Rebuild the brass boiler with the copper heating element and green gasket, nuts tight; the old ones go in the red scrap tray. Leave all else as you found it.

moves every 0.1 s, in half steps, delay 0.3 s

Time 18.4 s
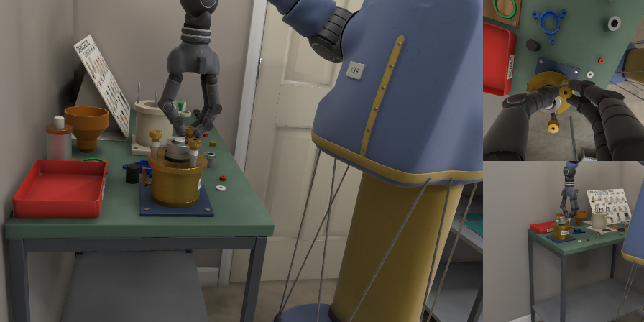C519 R479559470500600500585500552012t500482677i515517678m485516678e455432568

R504496502500402500500
R504496502500402500500
R504496502500404500500e512484498
R501496503500404500500
R501496503500404500500e513480499
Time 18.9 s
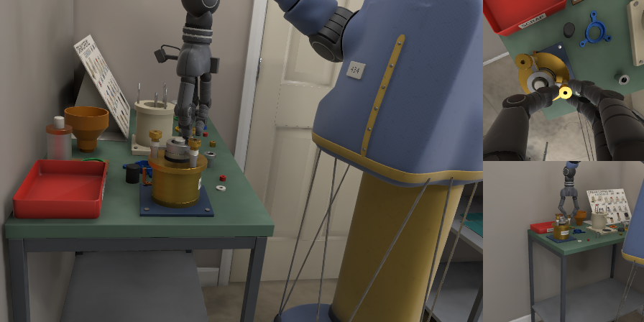C519 R479559470500600500511500599012t500482677i515517678m485516678e458427567

R501496503500402500500
R501496503500402500500e513480499
R499496502500404500500
R499496502500404500500e516480498
R499496502498404499500
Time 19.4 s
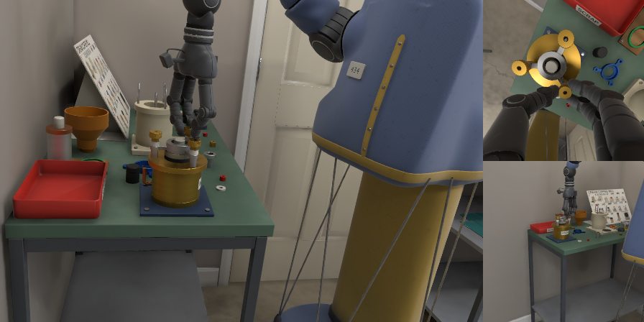C519 R480559470500600500429500571012t500482677i515517678m485515678e462421566

R499496502498402499500
R499496502500404500500e518478494
R500496500499432502500
R501496498499472502500
hold
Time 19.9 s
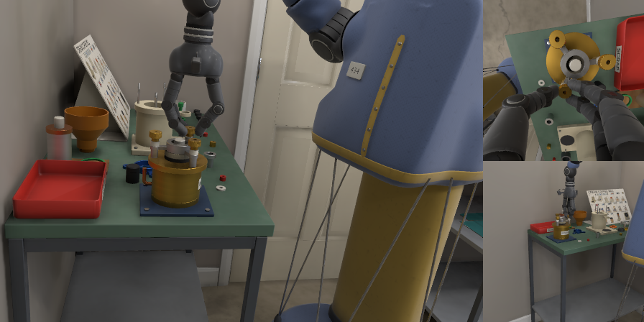C519 R480558471501600500401501488012t500482677i515517678m485515678e466416565

hold
R503498499500500500500
hold
hold
hold
R503498499500500500500
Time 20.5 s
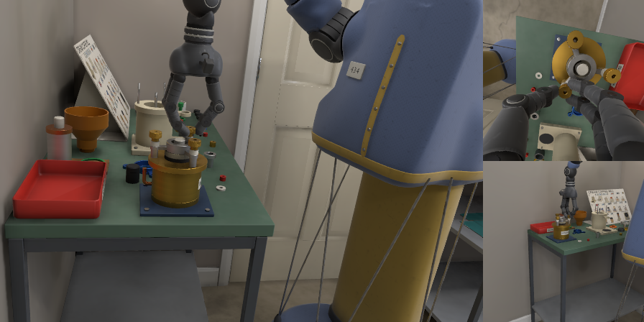C519 R480559471500600500406500466012t500482677i515517678m485515678e468414564

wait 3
R503496499500504500500t500512495i500493497m500493497
R501496498500508500500t500505498i500497499m500497499
R501496498501514503500t500499500i500501500m500501500
R502496496501528503500t500498500i500502500m500502500
R502496496500556500500t500498500i500504500m500503500e462544515
R502496496500582500500t500497500i500504500m500504500
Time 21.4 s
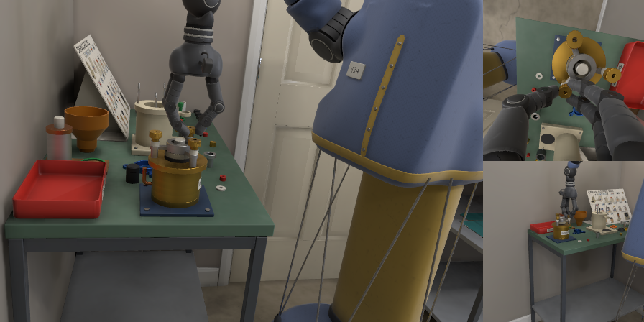C519 R480558471501600500405501469012t500482677i515517678m485516678e468414565

R500500500500594500500t500494499i500505500m500507499
R503498497502596501500m500506500
R505498498502598501500i500503500m500504500
R505498498501598503500t500499500e483524504
R503498499499596502500t500501500
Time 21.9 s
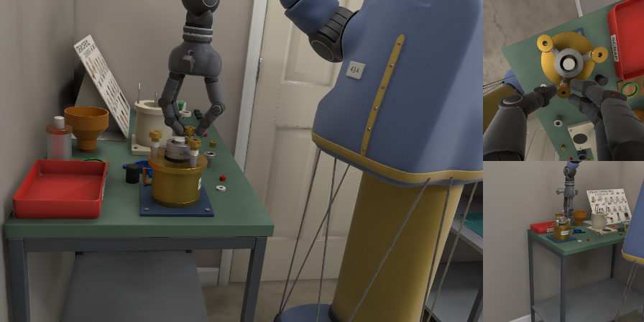C519 R479558471500600500403500525023t500476677i515521678m485521678e462422567

R501498498500598500500e485522505
R501498498500596500500
R501498498502596501500
R503498499502598501500e486522503
R503498499500596500500
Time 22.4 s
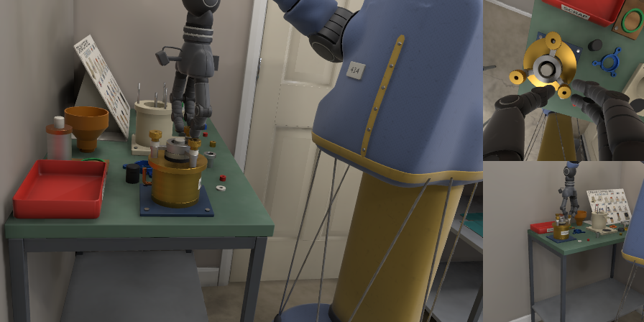C519 R479558470500600500461500592028t500474676i515524678m485524678e457428568

R502498501499598502500e489520506
R500498500502596501500
R502498501502592501500e491512501
R502498501500590500500e499502502
R503496499499592502500
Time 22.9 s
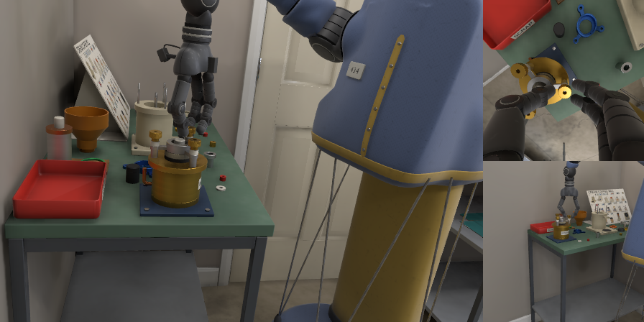C519 R479558470500600500548500588028t500474676i515524678m485524678e454433569

R504498502502596501500e490516504
R504498502500596500500
R502498501500596500500e489520506
R502498501502596501500
R504498500502598501500
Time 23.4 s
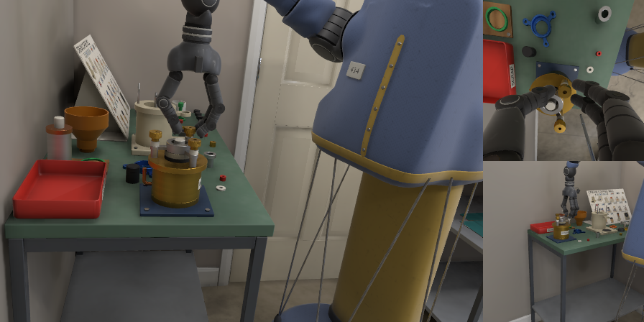C519 R479558471500600500598500519028t500474676i515524678m485524678e453435569

R504498500500598500500e489520506
R504498502500596500500
R504496502500596500500
R504498500500596500500e490520503
R504498500502596501500
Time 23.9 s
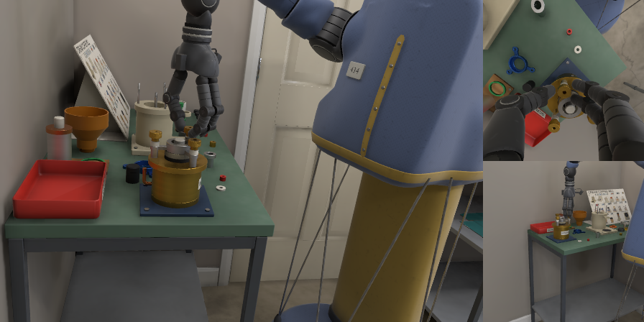C519 R479558471500600500575500434028t500474676i515524678m485524678e450440570

R505498498502596501500e492516499
R505498498500596500500
R504498500500592500500e492518503
R504498500500560500500
R504496500499524502500
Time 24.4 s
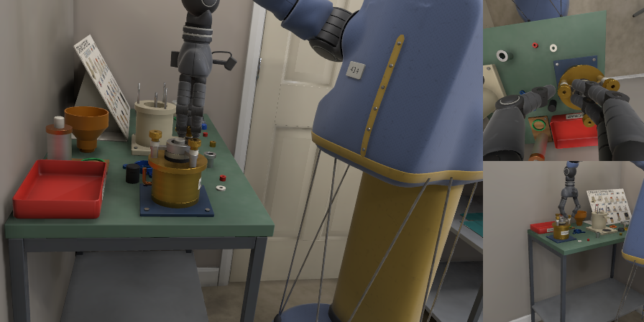C519 R479558471500600500495500400028t500474676i515524678m485524678e448444570

hold
R503498499
Rt500503500i500498500m500497500
R503498499500498500500t500504500i500496500m500495500e504492500
R503498499502496501500t500504500e507484499
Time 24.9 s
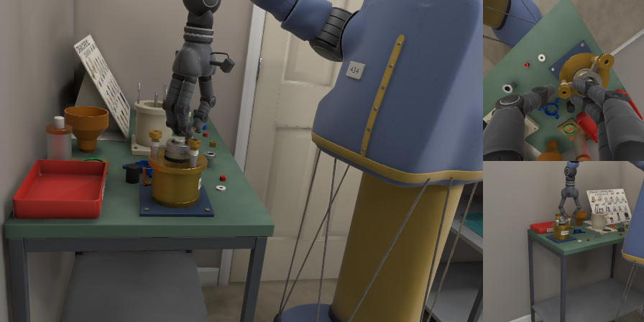C519 R479558471500600499451499413028t500474676i515524678m485524678e447446571

R504496500500494500500t500504500i500496500m500495500e511478500
R504498500500490500500t500504500i500496500m500495500e508484501
R502496501500480500500t500504500i500496500m500495500e506488502
R500498500500466500500t500499500i500496500m500499500
R501498498500442500500i500496500m500501500e504492502
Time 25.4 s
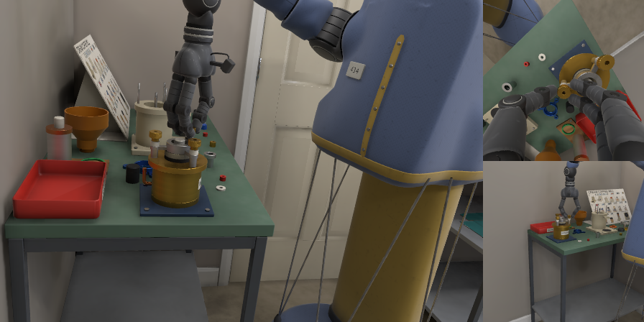C519 R479558471500600500454500411019t500478676i515520678m485520678e449442570

R501498498500418500500t500503499i500499500m500498499
R503498499500406500500t500509498i500497499m500495499e508486501
R502498501500404500500t500514495i500494497m500492497
R500496500500404500500t500514495i500493497m500491497e506486500
R501498498500406500500i500492497m500491497
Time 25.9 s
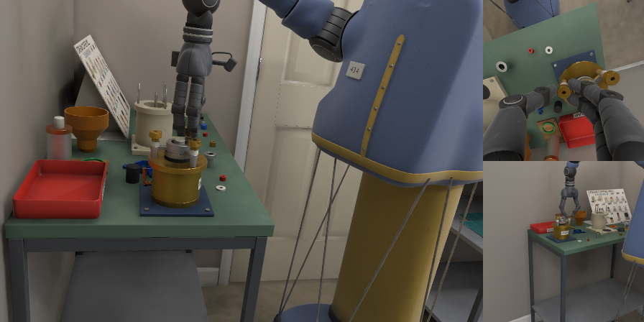C519 R479558471500600500496500400017t500478677i515517678m485517678e451439570

R502496496500404500500i500491497e509484499
R503496497500406500500
R503496497500410500500e497504501
R503496497500410500500
R503496497500408500500e504492500
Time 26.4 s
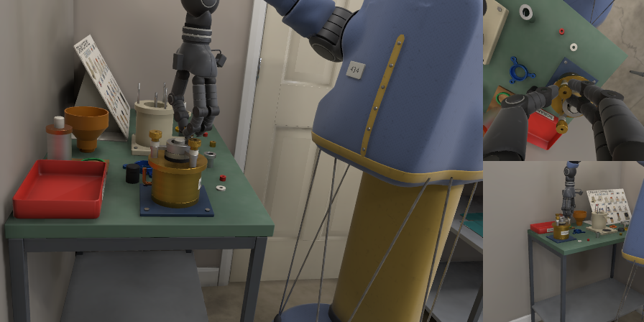C519 R479558471500600500575500434013t500481676i515517678m485516678e453434569

R503496497500406500500
R503496497500404500500e510484497
R503496499500404500500
R504496500500404500500e510482497
R504496500500404500500
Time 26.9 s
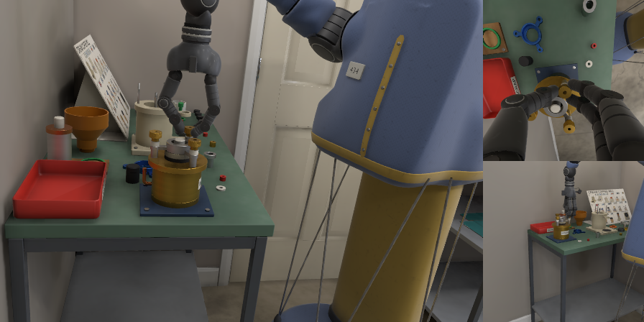C519 R479558470500600500599500514013t500481676i515517678m485515678e455432569

R504496500498404499500e512484498
R504496500498406499500
R504496500500404500500e512482496
R503496499500404500500
R503496499500404500500e514482497
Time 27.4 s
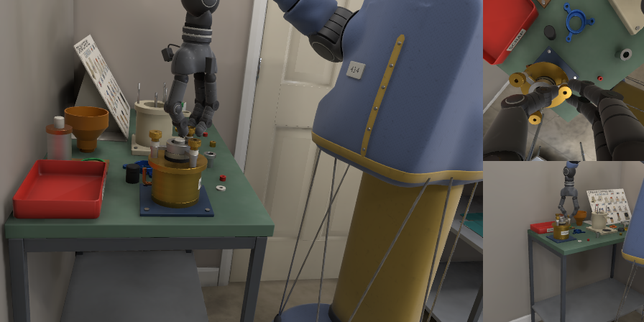C519 R479558470500600500551500586013t500481676i515517678m485515678e458427567

R504496502500404500500
R504496502500404500500e514482497
R502496501498404499500
R502496501498404499500e514480497
R502496501500404500500
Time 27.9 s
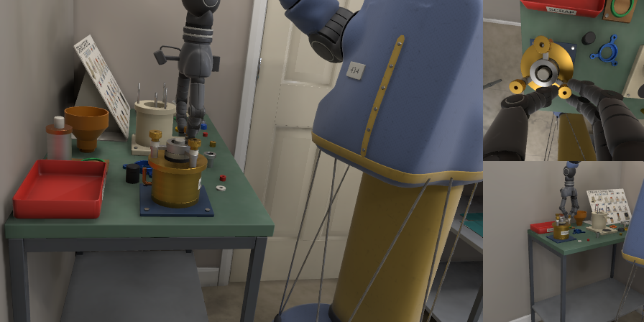C519 R480558470500600500464500593013t500481676i515516678m485515678e462421566

R502496501500404500500
R502496501500404500500e514484497
R502496501500404500500
R502496501500406500500e518480494
R500496500498436499500
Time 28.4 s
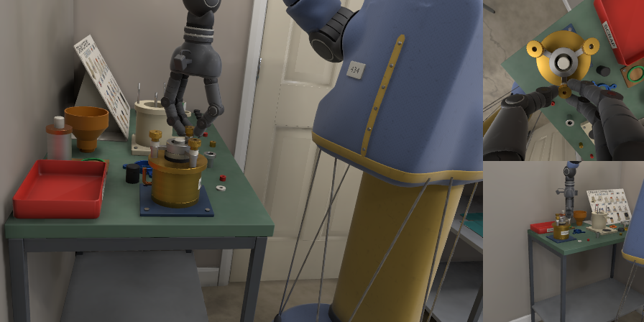C519 R480558470500600500405500530013t500481677i515516678m485515678e467416564

hold
R501496498500496500500
hold
R503498499
hold
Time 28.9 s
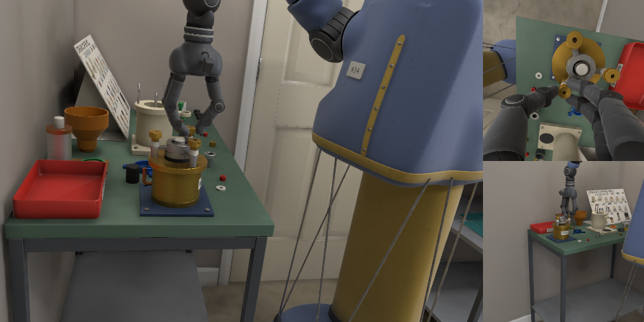C519 R480558471500600500406500467013t500481677i515516678m485515678e470412564

hold
R503498499500500500500
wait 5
R503496499500502500500t500507498i500495498m500496499
R503496499500506500500t500501500i500499500m500499500
R503496499500516500500t500499500i500501500m500501500
R503496497500528500500t500498500i500503500m500503500
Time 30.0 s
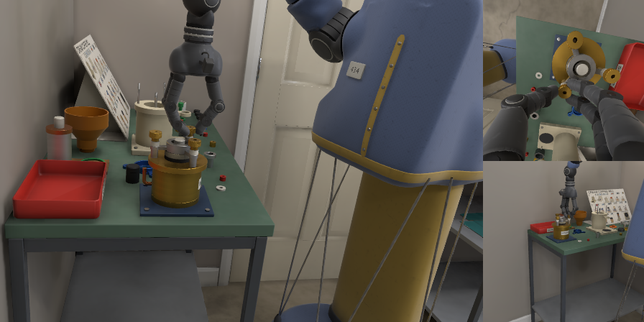C519 R480558471500600500406500466013t500481677i515516678m485515678e470412563

R503498497500556500500t500497500i500504500m500504500e462544513
R503498497501582503500t500494500i500507500m500507500
R503500499502594501500t500496499m500507499
R505498498500598500500m500505499
R505498498500596500500m500502500
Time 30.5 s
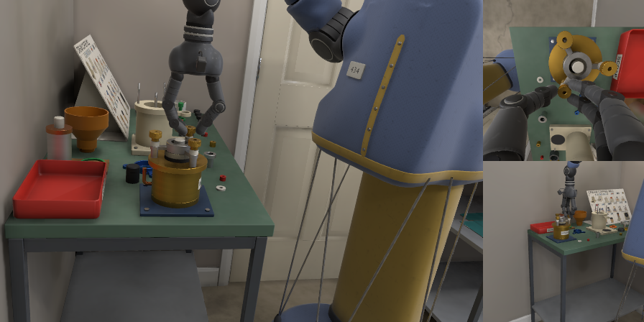C519 R480558470500600500400500491019t500478677i515519678m485519679e467416565

R503498499501596503500e483522504
R501498498502596501500
R501498498502598501500e483522504
R501498498500596500500
R503498499499596502500e485520505
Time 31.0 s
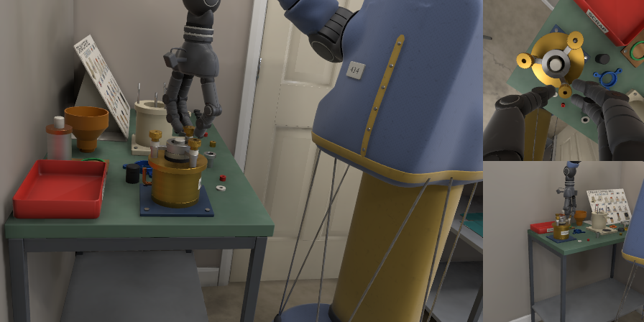C519 R480558470500600500430500572028t500474676i515524678m485525678e461423567

R503498499502598501500
R503496499502598501500
R500498500500596500500e487522505
R500498500499598502500
R502498501502596501500
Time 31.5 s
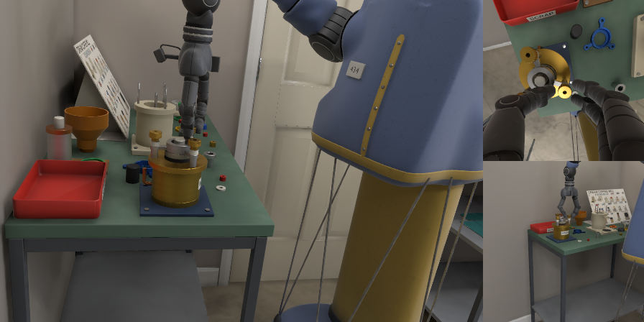C519 R479558470500600500514500599028t500474676i515525678m485525678e457429568

R502498501502598501500e488522504
R502498501502594501500e499502502
R504498500500590500500e499500502
R504496500499590502500
R502498501502594501500e487520505
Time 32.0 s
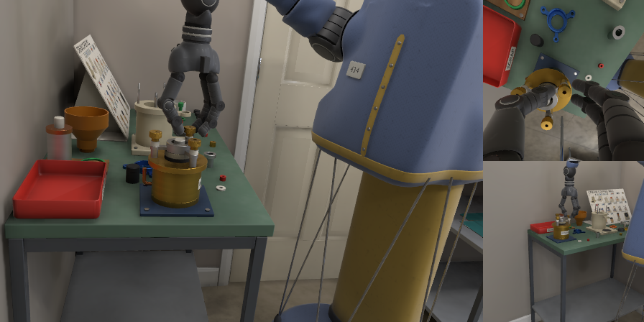C519 R479558470500600500587500550028t500474676i515525678m485525678e453434569

R502500501500596500500
R504498502500596500500e489520506
R504498502502598501500
R504496500502598501500
R504498500500598500500e490522504
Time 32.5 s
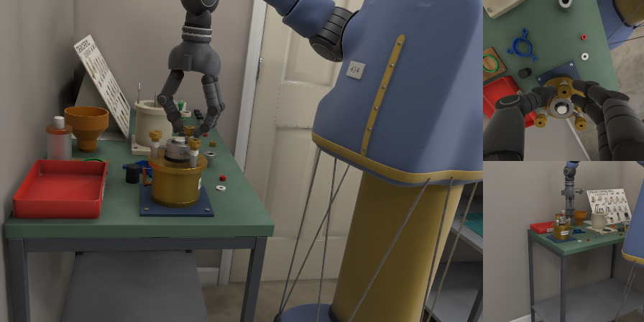C519 R479558471500600500594500466028t500474676i515525678m485525678e452436570

R504498500500596500500
R504498500500596500500e492518503
R504498500502598501500
R504498500502596501500
R505498498499592502500e490518503
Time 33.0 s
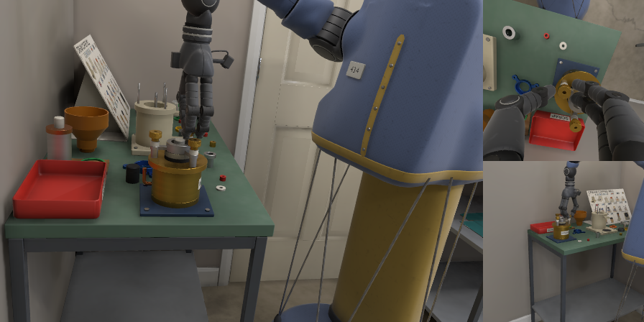C519 R479558471500600500539500408028t500474676i515525678m485525678e450441570

R504498500499562502500
hold
hold
hold
hold
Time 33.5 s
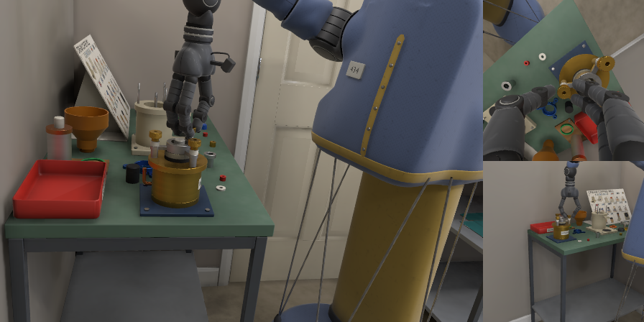C519 R479558471500600500453500412028t500474676i515525678m485525678e448444570

hold
hold
R504496500
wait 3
R503498499t500504500i500495500m500495500e504494502
R503498499500496500500e509484499
R503498499500494500500i500495500m500495500e511478500
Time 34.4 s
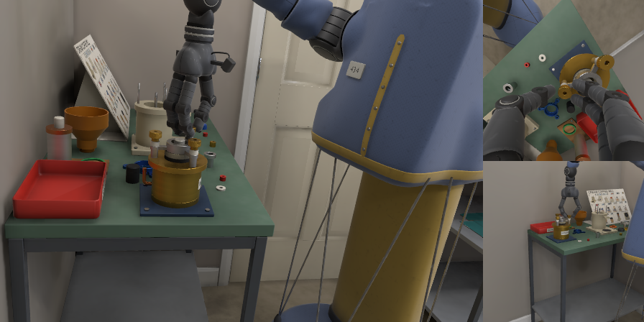C519 R480558471500600500452500412028t500474676i515525678m485525678e448444570

R503496499500490500500t500504501i500495500m500495500e511480500
R502498501500478500500i500495500m500495500e506488500
R502498501500464500500t500504500i500495500m500499500
R500498500500440500500t500499500i500495500
R500498500500418500500t500504498i500498499m500496498e506488500
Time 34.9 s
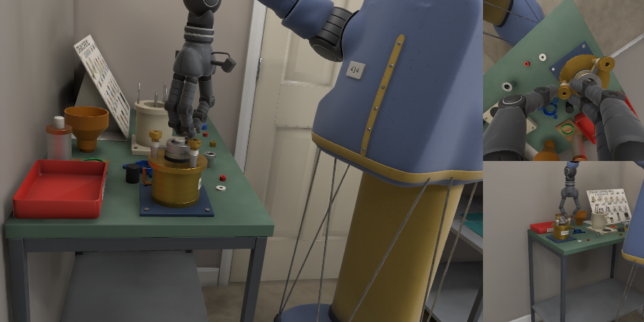C519 R480558471500600500456500410019t500478676i515519678m485520678e450439570

R501498498500406500500t500509497i500496498m500492498
R503498499500404500500t500514495i500493497m500490497e508486501
R501498498500406500500i500492497
R501496498500410500500i500492497e509486499
R502496496500412500500e499500502
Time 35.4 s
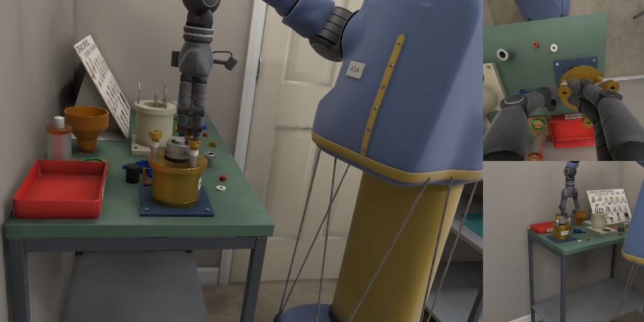C519 R479558471500600500516500401015t500479677i515516678m485517678e452436569

R503496497500408500500
R503496497500404500500
R503496497498404499500e509486499
R504496495498404499500
R504496495500404500500
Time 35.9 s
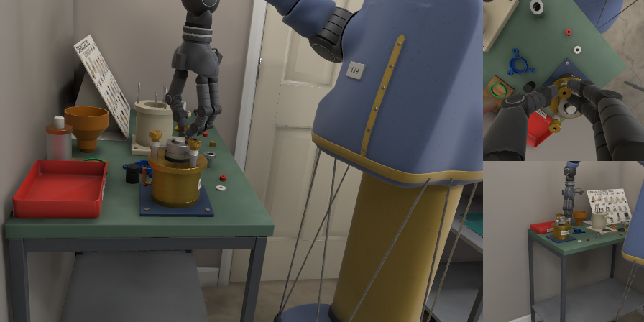C519 R479558471500600500585500447013t500481677i515515678m485517678e454434569

R504496495500404500500e511484494
R506496496500404500500
R506496496500404500500e510482497
R505496498498404499500
R505496498498404499500e512482498
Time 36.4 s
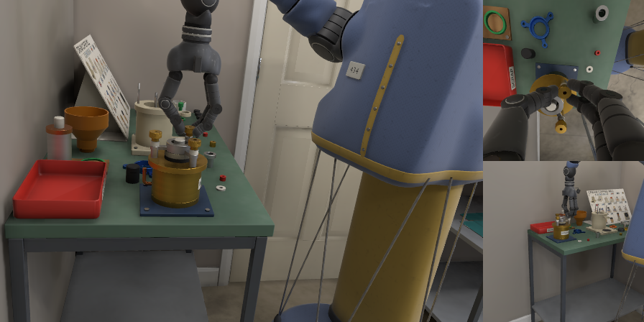C519 R479558471500600500594500534013t500481677i515515678m485516678e457429568

R507496499500404500500
R507496499500406500500
R507496499500406500500e514484497
R506496500500404500500
R506496500500404500500e514482497
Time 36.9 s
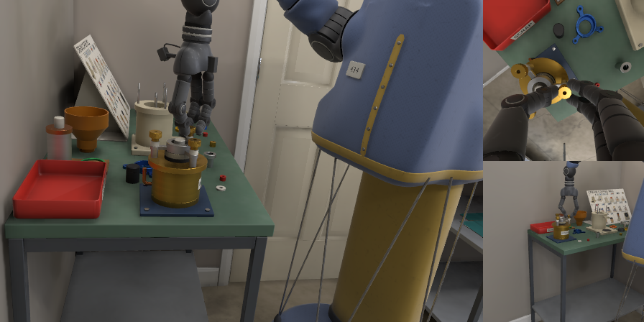C519 R479558470500600500532500595013t500481677i515516678m485516678e460423566

R506496500498404499500
R506496500499404497500e514482497
R506496502501404498500
R506496502500404500500
R504496502500404500500e515482495
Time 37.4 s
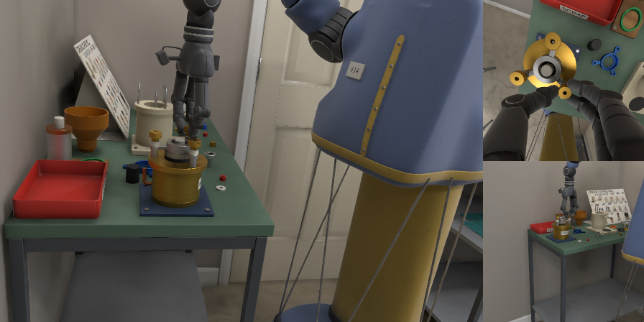C519 R480558470500600500446500584012t500481677i515516678m485516678e465418565

R504496502500404500500i500490496
R504496502500404500500e515482495
R502496501498410499500
R502496501500440500500
R502496501500478500500
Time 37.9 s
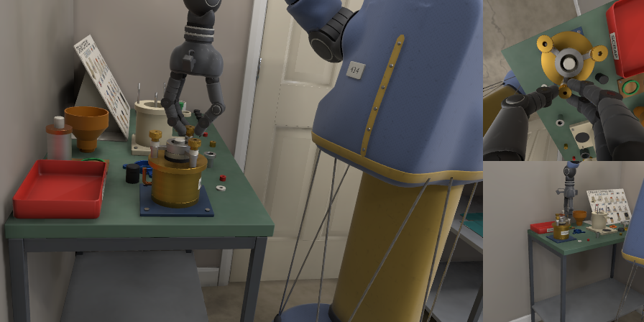C519 R480558470500600500401500510013t500481677i515516678m485516678e470412563

Rt500509497i500492497m500494498
Rt500508497i500493497m500495498
hold
hold
R503496499500502500500t500504498i500496499m500497499
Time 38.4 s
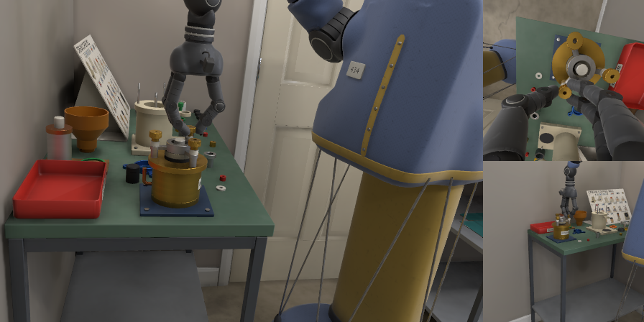C519 R480558471500600500406500467013t500481677i515516678m485516678e472410563

R503496499500506500500t500501500i500499500m500499500e501500498
R504496500500514500500t500499500i500501500m500501500
R504496500500526500500t500498500i500503500m500503500
R503498499500556500500t500496500i500504500m500504500e470532509
R503498497502584501500t500494500i500507500m500506500
R503500499500594500500m500505500
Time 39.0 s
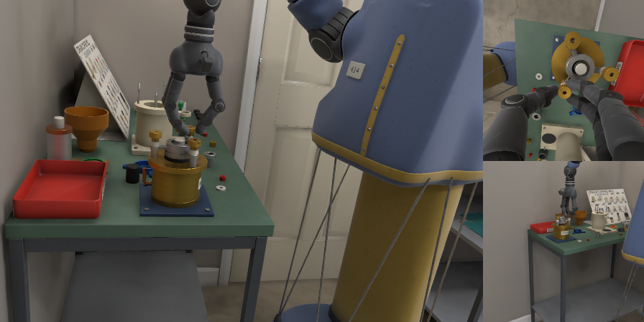C519 R480558471500600500404500472015t500480677i515517678m485518678e472410563

R503498497500596500500
R503498497502596501500e483522504
R503498497502598501500
R503498497501598503500e481522505
R501498498499598502500
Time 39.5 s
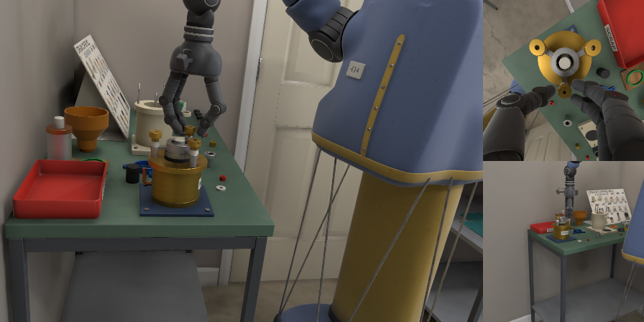C519 R480558470500600500409501542028t500474677i515524678m485524678e465417565

R500498500500596500500e482522506
R502498501500596500500
R503498499502596501500
R503498499502598501500e484524502
R501498498502598501500
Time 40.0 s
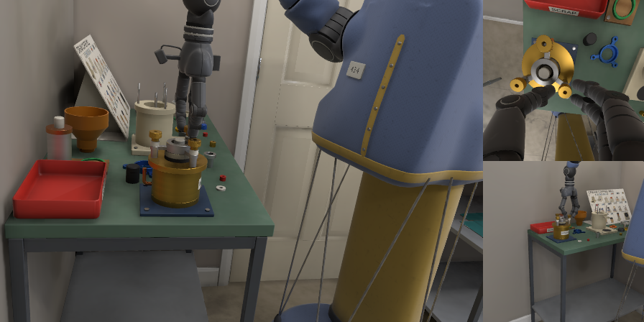C519 R479558470500600500478500598029t500474677i515525678m485525678e461422567

R502498501500596500500e486520507
R502498501499596502500
R502496501501598503500
R502498501502598501500e485524505
R502498501500598500500
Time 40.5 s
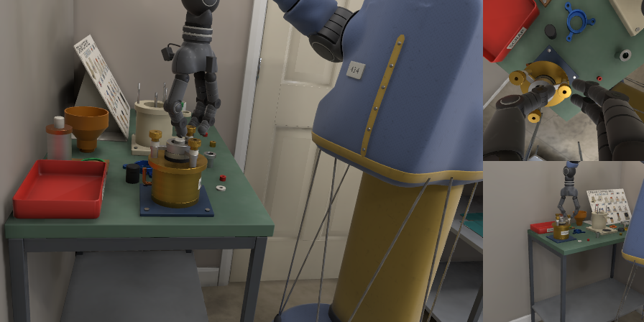C519 R479558470501600500563500577029t500474677i515525678m485525678e457428568

R502498501500596500500e487522505
R504498500500596500500
R504498500502596501500e488520502
R504498502502596501500
R504496500502598501500e490518504
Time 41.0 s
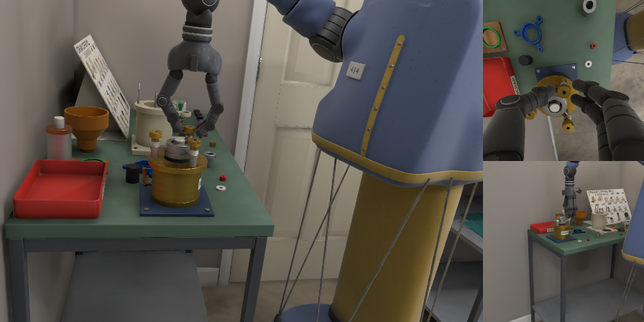C519 R479558471500600500600500498029t500474677i515525678m485525678e454433569

R504498500500598500500
R504498500500596500500e488520504
R504498502502596501500
R504498500502598501500e490518503
R504498500499598502500
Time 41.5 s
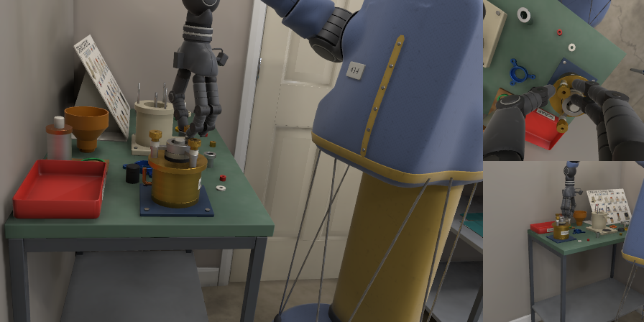C519 R479558471500600500560500420029t500474677i515525678m485525678e451438570

R504498500499598502500e490520504
R504498500500588500500
R505498498500552500500
R503498499500518500500
hold
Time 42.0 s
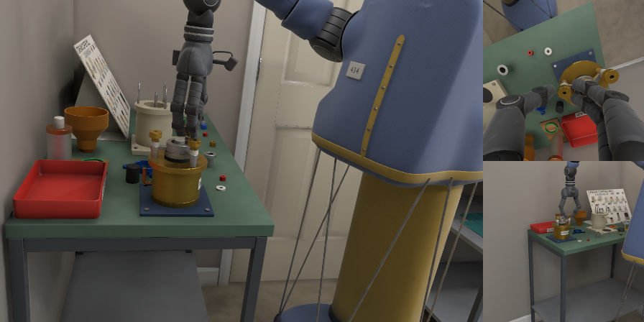C519 R479558471500600500473500404029t500474677i515525678m485525678e449442570

R504498500
Rt500506500i500495500m500494500
R503498499502498501500e505490498
R503498499502496501500t500506500i500495500m500494500e512478498
R503496499500492500500t500506500i500494500m500494500e513474501
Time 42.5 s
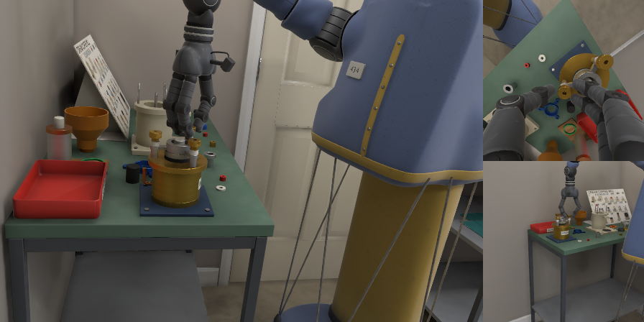C519 R480558471500600500451500413029t500474677i515525678m485525678e448444571

R503496499500488500500t500501500i500495500m500499500e510478502
R502496501500478500500i500494500
R502498501500462500500i500494500
R503498499500436500500t500506498i500498499m500495498e505490504
R503498499500416500500t500510497i500496498m500493498
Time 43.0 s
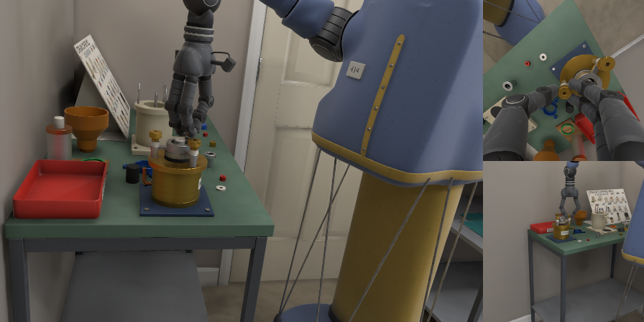C519 R480558471500600500456500410016t500480678i515517678m485519679e451438569

R503496499500406500500t500513495i500494496m500491497e506486500
R501496498498404499500t500514495i500492497m500490497e508484501
R501496498498406499500i500492497
R502496496500408500500e497504501
R502496496500410500500
